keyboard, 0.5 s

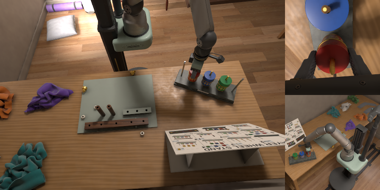R 230 727 513, 0 100 0, -41 0 -91, 56. Base. Camera 833, -6 88 47, 100 6 0

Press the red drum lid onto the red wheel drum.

> r10 z12
